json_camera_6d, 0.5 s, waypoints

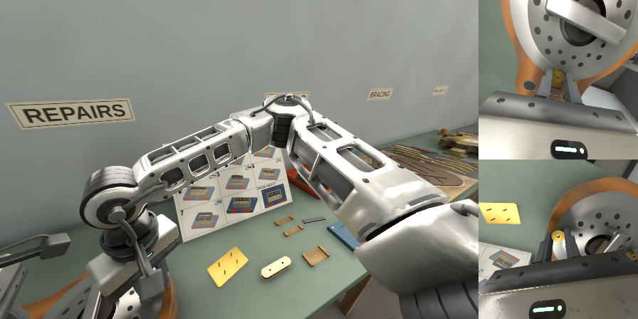R -155 232 294, 0 89 45, -57 37 -74, 23. L -315 265 228, 0 89 45, 55 37 -75, 23. Base. Camera 440, 0 -89 -45
{"right": {"position": [-0.155, 0.232, 0.294], "rotation": [0.824, 0.256, -0.506, -0.567, 0.368, -0.737], "gripper": 0.023}, "left": {"position": [-0.315, 0.265, 0.228], "rotation": [0.836, -0.245, 0.492, 0.549, 0.373, -0.748], "gripper": 0.023}, "base": [0.000, 0.000, 0.000]}

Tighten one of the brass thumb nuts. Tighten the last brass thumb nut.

{"right": {"position": [-0.155, 0.231, 0.294], "rotation": [-0.204, 0.441, -0.874, -0.979, -0.093, 0.182], "gripper": 0.000}, "left": {"position": [-0.315, 0.265, 0.228], "rotation": [0.832, 0.250, -0.496, -0.555, 0.372, -0.744], "gripper": 0.000}, "base": [0.000, 0.000, 0.000]}
